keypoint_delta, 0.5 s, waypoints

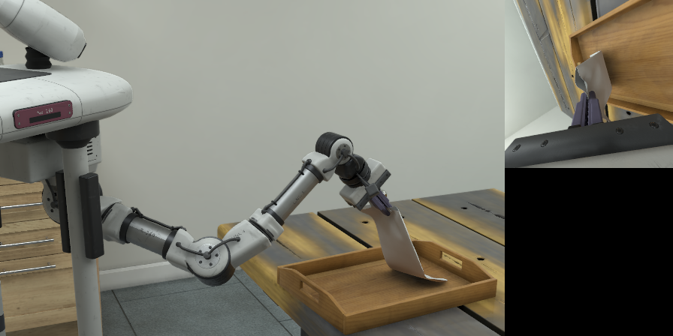R 315 543 1647, 61 73 32, -66 69 -31, 2. Camera 1472, 0 26 97, 100 0 0

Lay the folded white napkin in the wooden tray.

R436596470474528486477517488
